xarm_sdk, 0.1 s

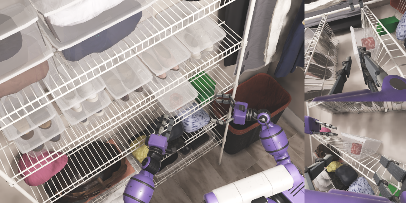R 555 -271 1185, 76 64 -7, 65 -76 0, 128. L 617 -16 1245, 63 -77 0, 0 0 -100, 26. Camera -124 416 2735, 49 -25 -84, -55 -83 -8
right.set_servo_cartesian([554.9, -270.6, 1185.4, -177.7, -86.2, 37.9])
right.set_gripper_position(850)
left.set_servo_cartesian([616.6, -15.5, 1244.5, -90.0, 0.1, -140.8])
left.set_gripper_position(172)

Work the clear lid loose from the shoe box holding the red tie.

right.set_servo_cartesian([555.0, -270.7, 1185.3, -177.6, -86.2, 37.8])
left.set_servo_cartesian([623.2, -23.6, 1244.5, -90.0, 0.1, -141.3])
